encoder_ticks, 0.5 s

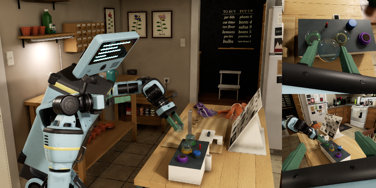R joints 39 53 63 144 -65 78 3, 294 -316 416, 72 69 -7, 69 -71 15, 110. L joints 116 31 -83 117 -124 73 61, 535 24 183, 59 -34 -73, -50 -87 -1, 48. Torso joints 409. Base. Camera 475 -1387 703, -8 97 -24, 100 8 -2
2495,2656,2761,3683,1314,2931,2082,110,3367,2399,1098,3383,634,2877,2738,48,409,0,0,2048

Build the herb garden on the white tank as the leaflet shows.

2495,2658,2761,3683,1314,2931,2083,110,3360,2198,1083,3206,643,2812,2660,44,409,0,0,2048
